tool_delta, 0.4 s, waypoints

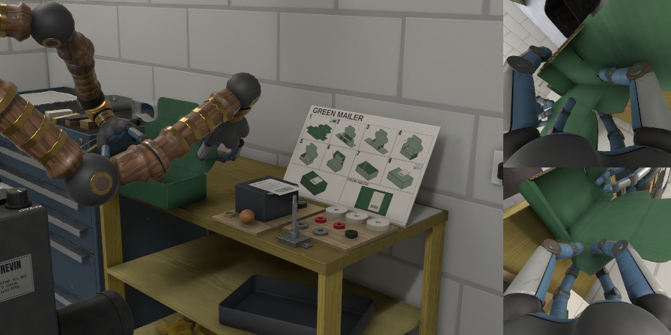R -112 428 1726, -33 67 67, 54 -45 71, 27, tips 0 -23 179, 23 -1 179, 0 23 179, -24 0 179. L -322 523 1861, 58 66 -47, -52 75 42, 75, tips 0 44 178, 94 -1 181, 0 -50 179, -57 -17 181. Base. Camera 573, 0 27 96, 100 0 0

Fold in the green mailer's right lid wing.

R508485502470485539500t500500500i500501500m500500500r500500500 L500502502500500500507t500508502i495500501m500500500r506501499 B500500500
